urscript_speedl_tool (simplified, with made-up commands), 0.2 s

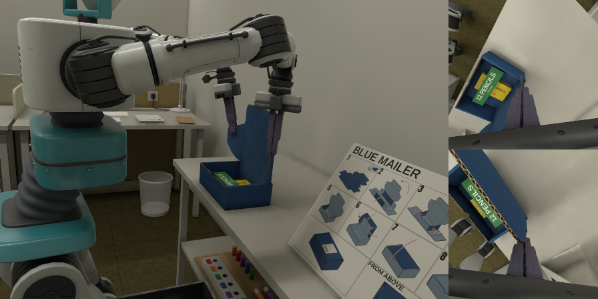R 161 257 966, -2 100 -6, 94 0 -33, 2. L 54 256 1220, 23 97 -10, 41 -1 91, 2. Base. Camera 447, 2 27 96, 100 -8 0

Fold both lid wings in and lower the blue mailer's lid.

right: speedl(in_tool([0.000, -0.030, 0.001, 0.04, 0.01, 0.74]), a=5)
right: rq_move(255)
left: speedl(in_tool([-0.002, -0.033, 0.001, -0.19, -0.01, -0.71]), a=5)
left: rq_move(255)
set_base([0.000, 0.000, 0.00])
